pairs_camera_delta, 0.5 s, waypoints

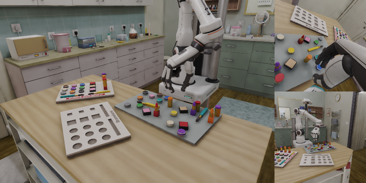R 189 -17 855, 3 92 40, -100 3 1, 32, tips 21 40 176, 34 93 178, 9 93 178, -14 57 94, -31 56 84. Base. Camera 421, -3 -91 -40

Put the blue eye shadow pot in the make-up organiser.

position x=-15 y=-1 z=+7 rotation rx=+1.3 ry=+29.7 rz=+13.3 grip=-1 thumb thumb_x=+0 thumb_y=+0 thumb_z=+0 index index_x=+0 index_y=+0 index_z=+0 middle middle_x=+0 middle_y=+0 middle_z=+0 little little_x=+0 little_y=+0 little_z=+0
